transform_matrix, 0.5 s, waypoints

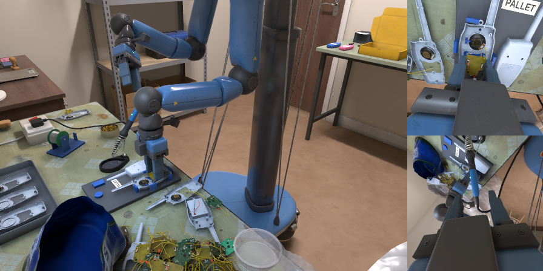R 407 113 231, -12 67 -74, -41 -71 -57, 50. L 348 344 39, 1 1 -100, 49 -87 0, 35. Base. Camera 301 1057 552, -12 -87 -49, -99 14 0
right matrix: 0.903 -0.413 -0.121 0.407 -0.235 -0.709 0.665 0.113 -0.360 -0.572 -0.737 0.231; gripper: 0.050
left matrix: 0.869 0.495 0.007 0.348 0.495 -0.869 0.005 0.344 0.009 -0.001 -1.000 0.039; gripper: 0.035
base: 0.000 0.000 0.000

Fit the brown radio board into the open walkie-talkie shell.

right matrix: 0.903 -0.413 -0.121 0.407 -0.235 -0.709 0.665 0.113 -0.361 -0.572 -0.737 0.231
left matrix: 0.869 0.495 0.013 0.348 0.495 -0.869 -0.018 0.343 0.003 0.022 -1.000 0.047; gripper: 0.027
